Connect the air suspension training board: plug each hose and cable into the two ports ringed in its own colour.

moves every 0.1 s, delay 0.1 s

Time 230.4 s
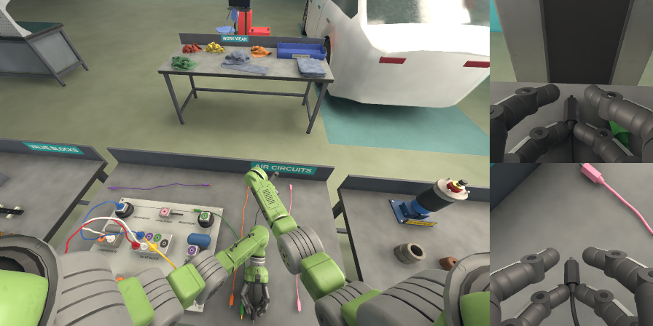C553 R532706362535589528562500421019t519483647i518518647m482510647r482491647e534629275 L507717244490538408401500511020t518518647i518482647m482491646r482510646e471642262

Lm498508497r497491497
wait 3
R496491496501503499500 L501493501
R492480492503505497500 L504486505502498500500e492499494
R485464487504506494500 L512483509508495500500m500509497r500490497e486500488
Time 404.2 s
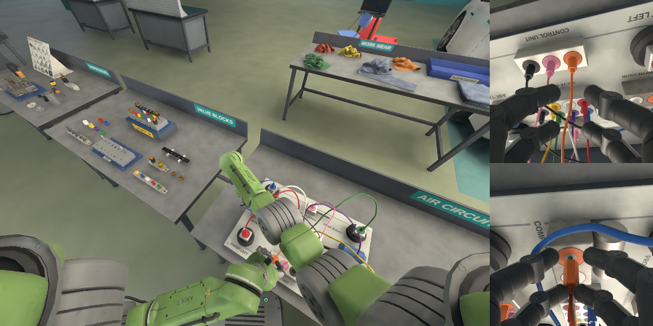C552 R509692339537589473557501582020t519482647i518518647m482509646r482490647e521616289 L518666273534588532432501573019t518518647i518483646m482482647r482518647e425633235

R503516496
R504518495
R504516495 L501500500
R504517494
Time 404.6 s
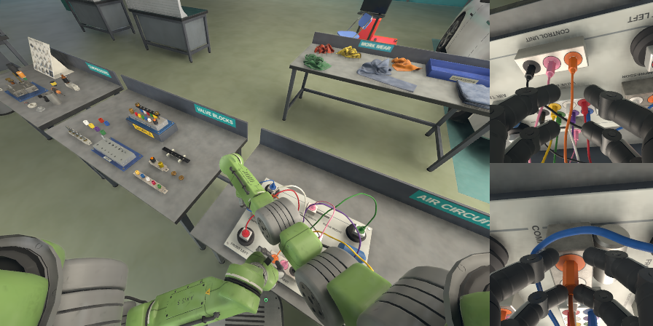C552 R510694339538589474557500582020t519482647i518518647m482509646r482489646e520617291 L518666274535588532432500573019t518518647i518483646m482482647r482518647e426633236

hold
hold
R503511496
R502505497
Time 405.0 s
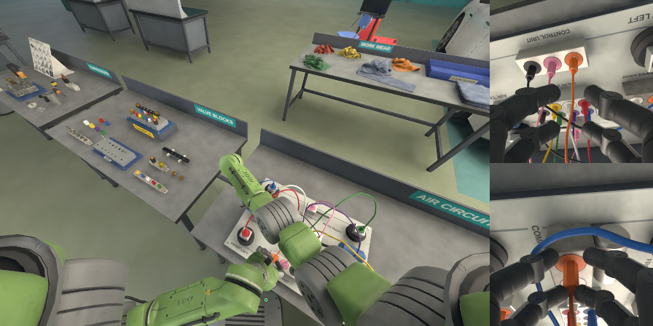C552 R510695340539589474557499582020t519482647i518518647m482509645r482489645e520617291 L518667274535588532432500573019t518518647i518483646m482482647r482518647e426633237

R502500499
R501496499
R501496499
Rr500507498
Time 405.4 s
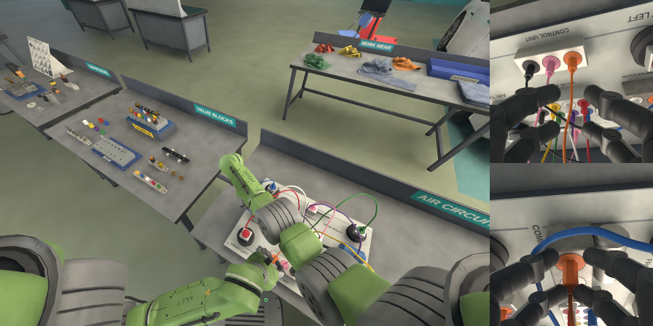C553 R510694338538589473557500582020t519482647i518518647m482508646r482489647e520616289 L518666273535588531432501573019t518518647i518483646m482482647r482518647e425632235

Rm500495498r500508497
hold
Rm500511501r500492500
Rm500513501r500491500
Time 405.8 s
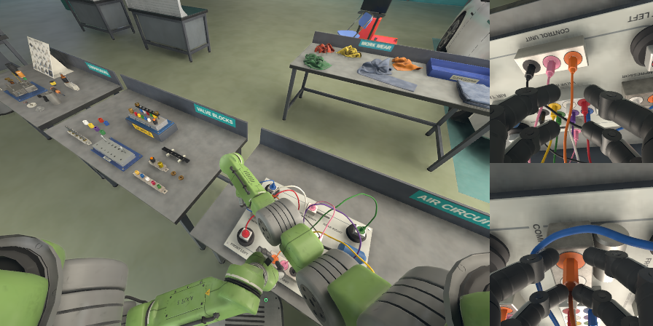C552 R510693339537589474557500582020t519482647i518518647m482508646r482490647e521616289 L518666273535588532432501573019t518518647i518483646m482482647r482518647e425632235

R501498500m500513501r500490500
R499489503m500505500r500496500
R496477507500500501500m500499500
R493460512502500503500r500502500
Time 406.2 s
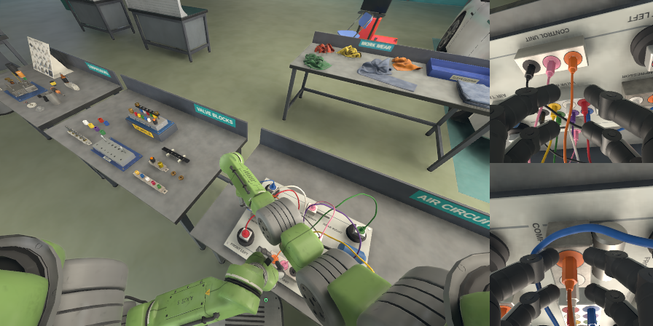C552 R509692339537589474557500582020t519482647i518518647m482520647r482481647e520615289 L518666273534588532432501573019t518518647i518483646m482482647r482518647e425633235

R492446516503500505500e501477504
R492438515505500507500
R492436512506500509500
R492441506506500509500
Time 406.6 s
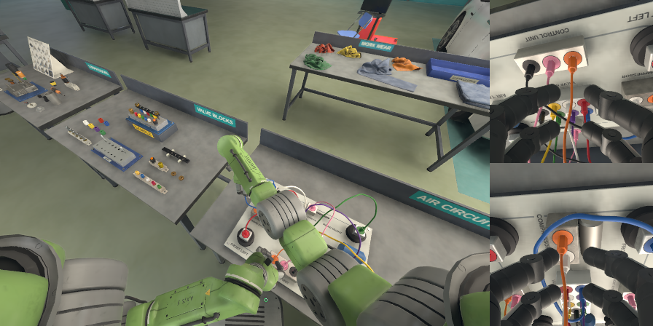C553 R506672345531593478557500582020t519482647i518518647m482518647r482482647e521607290 L518667273535588532432501573019t518518647i518483646m482482647r482518647e425633235

R492447503505500508500
R494462501503501506500
R496476500502501504500
R498490499
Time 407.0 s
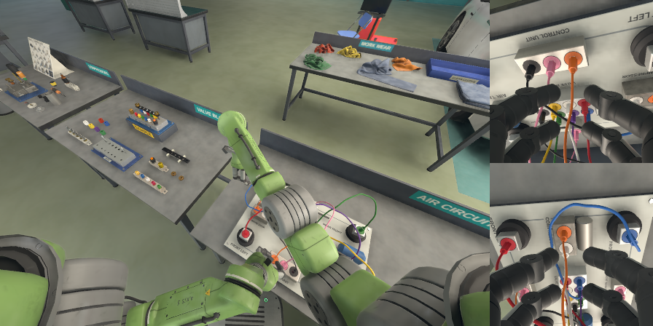C552 R502650348520597486557500582020t519482647i518518647m482517647r482483647e523596288 L518667273534588532432501573019t518518647i518483646m482482647r482518647e425633235

R500496499
hold
hold
hold
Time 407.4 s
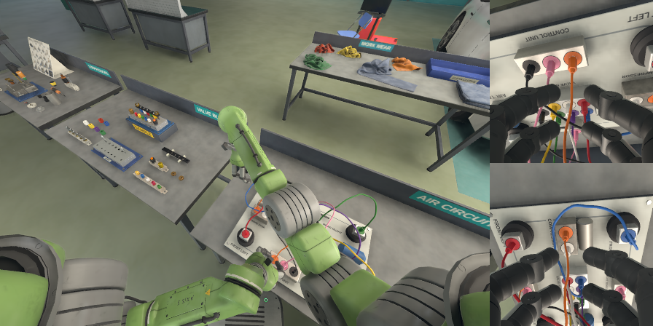C552 R501648348519597487557500582020t519482647i518518647m482517647r482483647e523594287 L518667273534588532432501573019t518518647i518483646m482482647r482518647e425633235

B497502500
B488507500
B476513500
B465520500
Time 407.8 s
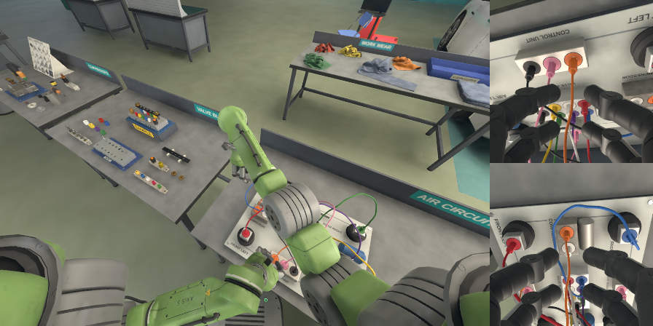C553 R501648347518597486557501582020t519482647i518518647m482517647r482483647e522594286 L518667272534589531432501573019t518518647i518483646m482482647r482518647e424633234

B456525500
R496497494 B449529499
B444531499
B443532499
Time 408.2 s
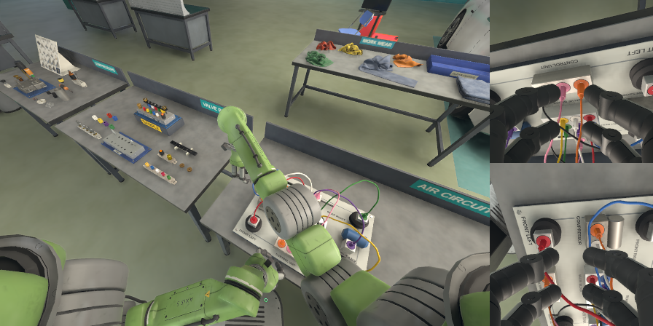C553 R501648347518597487557501582020t519482647i518518647m482517647r482483647e523594286 L518667272534588532432500573019t518518647i518483646m482482647r482518647e424632235

B446531500
B450528500
B457524500
B466519500
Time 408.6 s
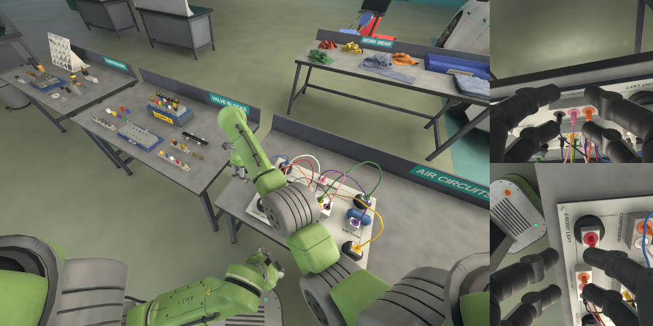C552 R502648349519597487557500582020t519482647i518518647m482517647r482483647e524594289 L519667274535588532432500573019t518518647i518483646m482482647r482518647e426633236

B477513500
B488507500
hold
hold
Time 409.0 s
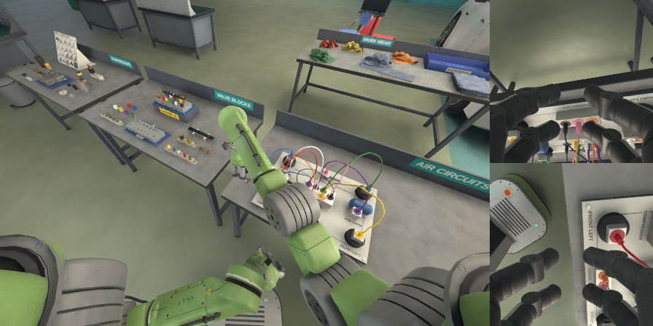C552 R502647349519597487557500582020t519482647i518518647m482517647r482483647e525594290 L519667274535588532432500573019t518518647i518483646m482482647r482518647e427633237

hold
hold
hold
hold
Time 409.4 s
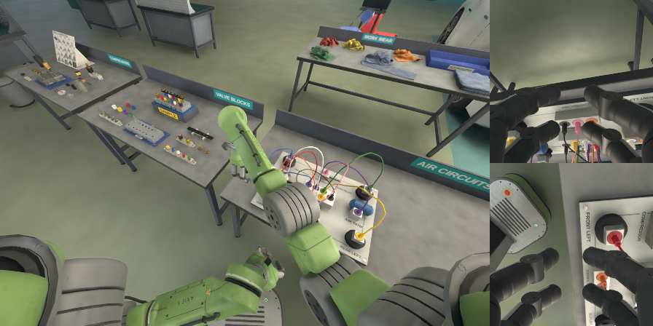C553 R501648348518597486557501582020t519482647i518518647m482517647r482483647e523594286 L518667273534589531432501573019t518518647i518483646m482482647r482518647e424633234

hold
hold
hold
hold
